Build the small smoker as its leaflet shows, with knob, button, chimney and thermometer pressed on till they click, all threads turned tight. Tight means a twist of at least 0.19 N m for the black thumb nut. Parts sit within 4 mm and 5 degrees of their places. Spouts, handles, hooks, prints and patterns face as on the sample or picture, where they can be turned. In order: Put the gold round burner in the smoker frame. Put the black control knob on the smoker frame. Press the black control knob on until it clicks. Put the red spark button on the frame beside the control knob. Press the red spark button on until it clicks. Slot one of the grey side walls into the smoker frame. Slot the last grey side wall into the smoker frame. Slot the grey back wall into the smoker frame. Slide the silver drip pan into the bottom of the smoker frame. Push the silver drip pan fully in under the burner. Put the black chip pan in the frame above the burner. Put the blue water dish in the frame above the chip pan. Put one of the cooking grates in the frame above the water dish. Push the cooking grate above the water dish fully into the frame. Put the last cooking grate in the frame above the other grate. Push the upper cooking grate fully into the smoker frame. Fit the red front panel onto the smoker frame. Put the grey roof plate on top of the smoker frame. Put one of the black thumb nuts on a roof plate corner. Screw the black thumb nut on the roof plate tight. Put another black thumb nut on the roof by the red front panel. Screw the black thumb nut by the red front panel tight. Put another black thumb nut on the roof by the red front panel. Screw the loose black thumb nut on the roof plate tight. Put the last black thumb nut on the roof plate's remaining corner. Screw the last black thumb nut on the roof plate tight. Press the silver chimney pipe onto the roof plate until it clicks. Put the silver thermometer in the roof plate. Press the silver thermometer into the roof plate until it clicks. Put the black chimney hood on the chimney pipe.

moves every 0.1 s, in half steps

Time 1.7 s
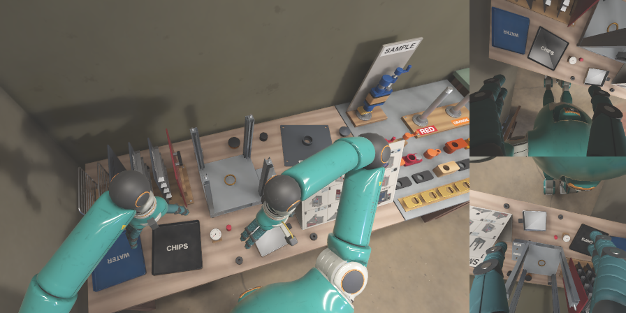C559 R523687307500600500414500449126t500425646i512574647m488574647e585649344 L452679305500600500586500551126t500575645i512426647m488426647e415645244

hold
R500494500e494502506 L500494500e496504505
R501482498e482504515 L501482498e490506516
R501468498502500501500e477496517 L501466498502500501500e489500519
R501454498e476484513 L503452499e495488521
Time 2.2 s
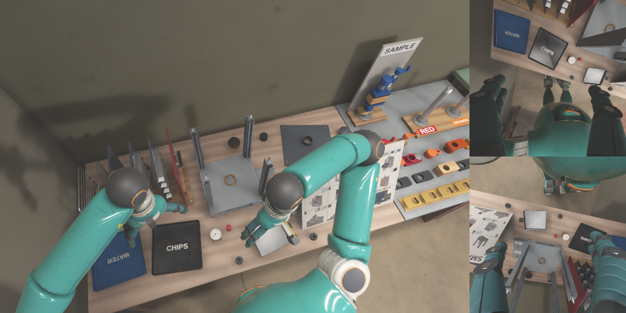C559 R523683307499600500414500449126t500425646i512574647m488574647e582649346 L452675304500600501586500551126t500575645i512426647m488426647e413645247

R503442499502500501500e478476509 L503440497502500501500e502480520
R503448499e486472504 L501446496e502474511
R501458498e494468500 L501456498e504470506
R501460498502500501500e498466495 L501460498499500502500e506466502
R501458498e500466494 L501460498e506466500
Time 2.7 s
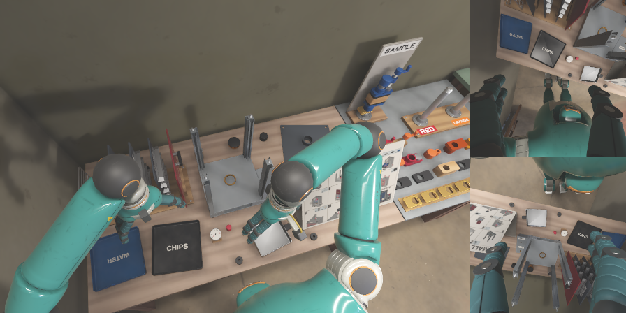C559 R524668306499600502414500449126t500425646i512574647m488574647e579641346 L453659303499600502586500551126t500575645i512426647m488426647e414638250

R501458498e501466492 L501458498502500501500e509466499
R500460500e501468490 L500460500e510466497
R500464500e503472491 L500464500500500500500e511466493
R498468499e504472489 L499468502e513466492
R497474501e502480488 L499476504498500499500e513470494
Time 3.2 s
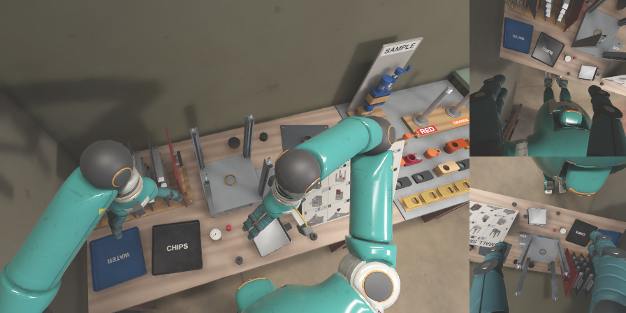C559 R524658306499600502414500449126t500425646i512574647m488574647e580633343 L453649303499600502586500551126t500575645i512426647m488426647e417629248

R496484505496500499500e503490491 L498490506496500499500e513476492
R495496509496500499500e501502496 L495500507e509486493
Re497510501 L495510507498500499500e503500499
hold
R500496500 L500496500
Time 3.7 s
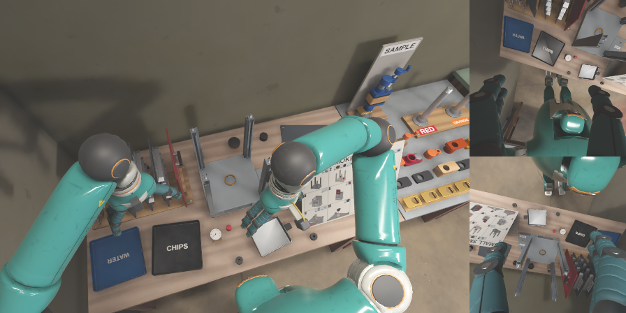C559 R523658307500600500414500449126t500425646i512574647m488574647e580633343 L452650305500600500586500551126t500575645i512426647m488426647e419626247

hold
R503498499t500503500i500497500m500497500 L501494498500498500500t500497500i500503500m500503500
R512506508t500512500i500489500m500489500e522498497 L494496498504492499500t500488500i500512500m500512500e496490486
R525516519i500489500m500489500e550496496 L485500501506484500500t500488500i500512500m500512500e495486473
R540528531t500510499i500489499m500489499e581494488 L477502500511476500500t500490500i500511500m500511500e490480462
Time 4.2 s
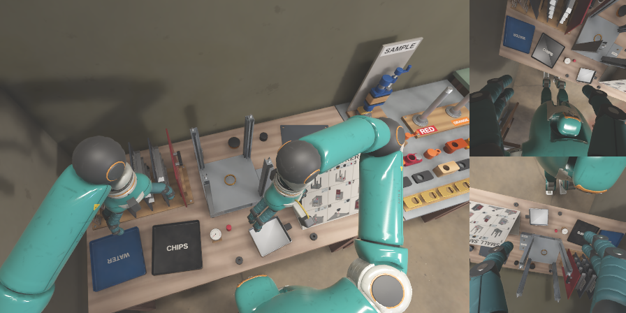C559 R526660310500600500414500449109t500436646i512563647m488563647e585633342 L450650305500600503582498558108t500564646i512438647m488438647e418624245

R552538540t500501501i500499500m500499500e600496480 L472502501513468500500t500499501i500501500m500501500e489482458
R558540546500498500500t500512503i500491502m500491502e598508480 L470500500513466500500t500489503i500509502m500509502e489488460
R556538545t500500499i500498500m500498500e585520481 L470502500513468498500t500500499i500502500m500502500
R544534537t500500498 L468508501514468496500t500500498
R529520525t500498499i500501499m500501499 L468500501514466496500t500502499i500499499m500499499
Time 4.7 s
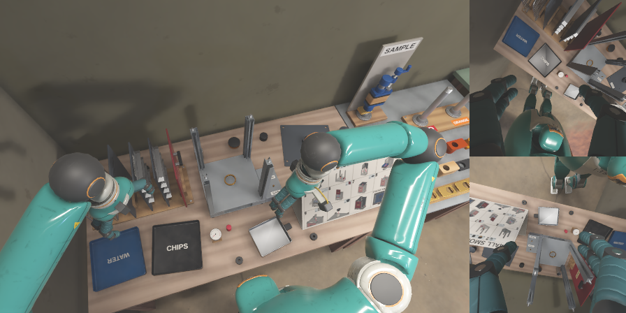C559 R540670321500600500414500448100t500440646i512557647m488557647e608636338 L442651306499599515560488579100t500560646i512443647m488443647e414623235

R517510512t500516501i500488501m500488501 L468502501512466496500t500484501i500512501m500512501
R507504505t500504500i500498500m500498500 L470504502514468496500t500496500i500502500m500502500
Rt500497499i500503499m500503499 L470504502514468496500t500503499i500497499m500497499
L470504502513468494500
R500498500 L470504502513468492500
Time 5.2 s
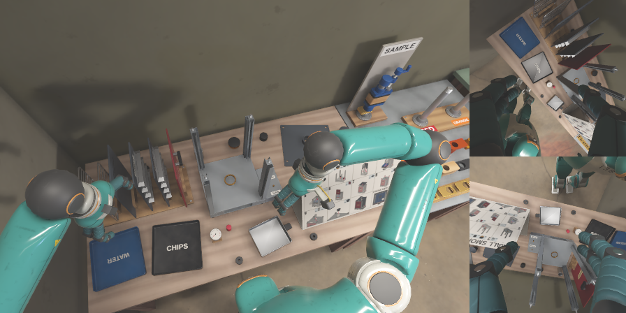C559 R542671322500600500414500448097t500442646i512557647m488557647e611637337 L433652307498596526533476591098t500558646i512443647m488443647e411625228

L470504500513468492500
L468504499513468492500
L468504501513470492500
L470504502514470490500
L470504502514470490500
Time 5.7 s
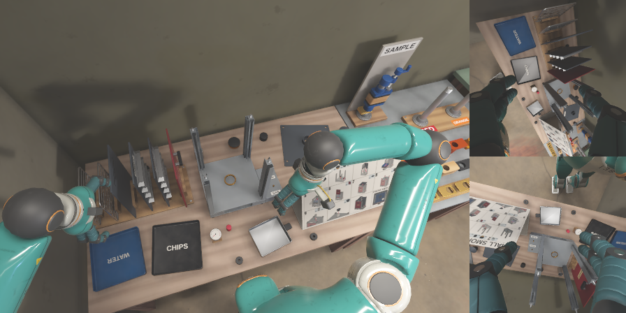C559 R542671322500600500414500448099t500441646i512557646m488557646e611637337 L426653307496593536506464593099t500559646i512443647m488443647e407627220

L474502501512474491500
L483502500509482493500
L491500501506490496500
L496500501
L497500501500498500500
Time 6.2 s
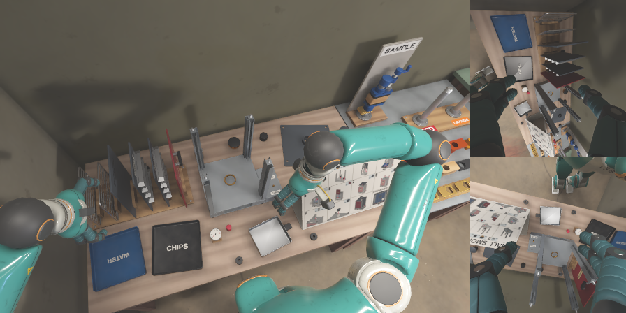C559 R542671322500600500414500448099t500441646i512557646m488557646e611637337 L422654308496591542490458590099t500559646i512443647m488443647e406629216

L500500500
hold
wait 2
B503499501
B513496506
B528491512
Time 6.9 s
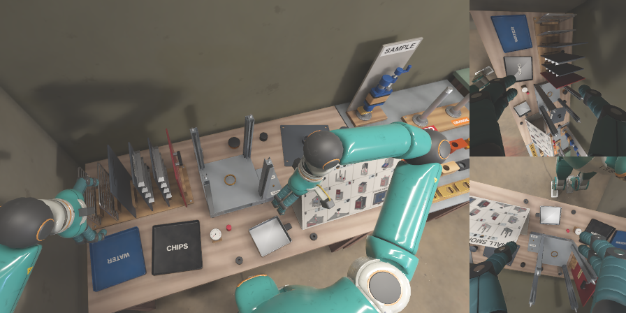C559 R541671323500600500414500448099t500441646i512557646m488557646e610637340 L421653308495591542490458590099t500559646i512443647m488443647e406629217

B542487518
B550484521
B552484522
B547485520
B535489516
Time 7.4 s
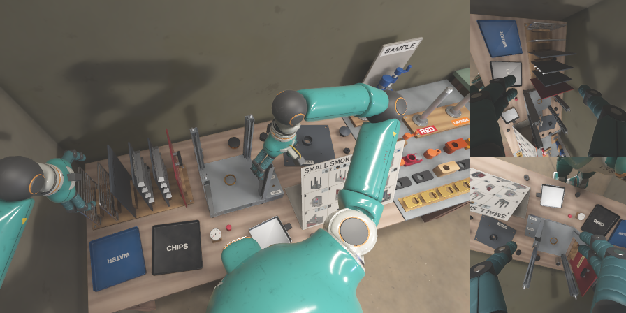C559 R527671350500600500419500442099t500441646i512557646m488557646e595637370 L408654327492591541483458589099t500559646i512443646m488443646e400629233

B520494509
hold
hold
hold
hold
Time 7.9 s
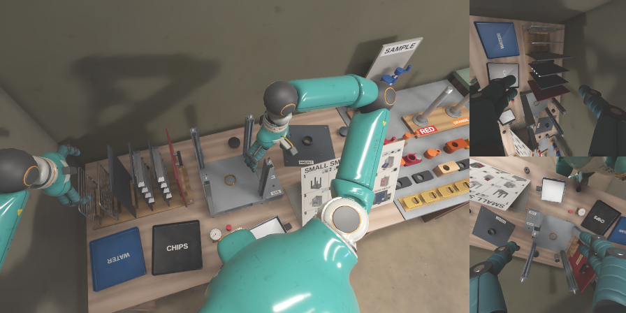C559 R524671354500600500420500441099t500441646i512557646m488557646e591637376 L406653328491590542481457589099t500559646i512443646m488443646e399629236

hold
hold
hold
hold
hold
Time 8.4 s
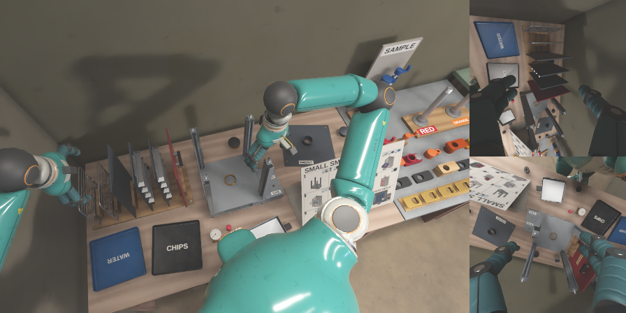C559 R524671354500600500420500441099t500441646i512557646m488557646e591637376 L406653329491591541481458589099t500559646i512443646m488443646e399629236

hold
R506496520499508502500t500509500i500492500m500492500
R512494541500518504500t500505500i500497500m500497500
R513494561498528508500t500517500i500488501m500488501
R510498578498532510500t500504500i500494500m500494500
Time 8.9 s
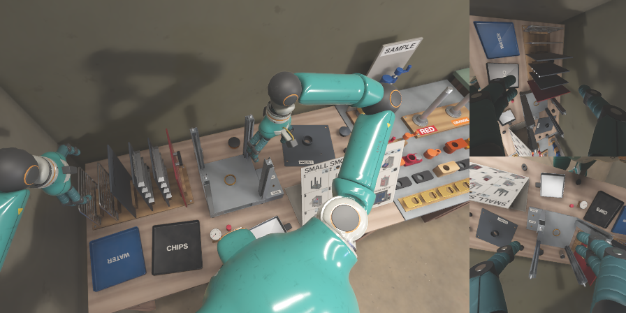C559 R525670360498600500415498448089t500447646i512553646m488553646e597638374 L406654329491591541481458589099t500559646i512443646m488443646e399629236

R502506585496534509500t500504500i500495500m500495500
R498514585496536509500t500496500i500497500m500497500
R493520581496536509500t500499500
R490524579496536509500t500501500
R486530577496536509500t500511499i500491499m500491499
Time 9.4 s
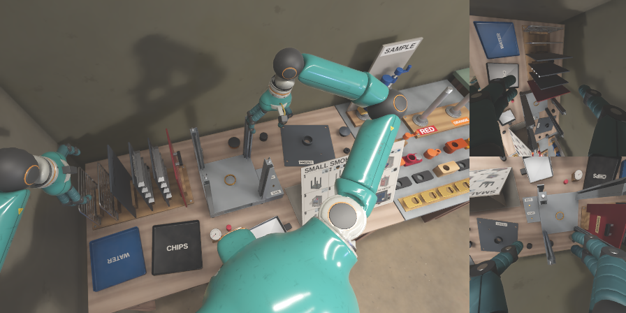C559 R526674382489599498403489478077t500452646i512546647m488546647e601643374 L406654329491591541481458589099t500559646i512443646m488443646e399629236

R483534574494536508500t500502500i500499500m500499500
R482538571494536508500i500502500m500502500
R483542569494536508500t500496500e492512507
R482546567493536510500i500502500m500502500
R482548562491534509500
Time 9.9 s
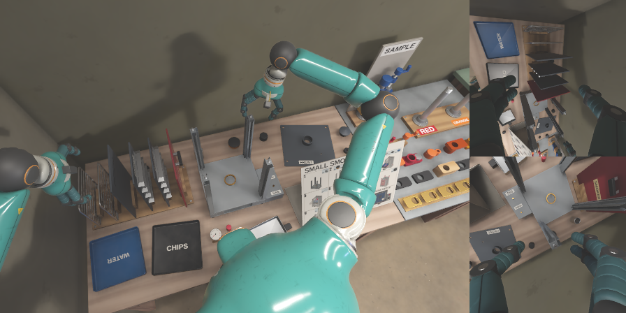C559 R521685404480598497403480516074t500454646i512545647m488545647e599647376 L406653329491591542481457589099t500559646i512443646m488443646e399629236

R483554560492534507500
R484554559492536507500
R485556557490536507500
R484558552489534508500
R484562548489534508500
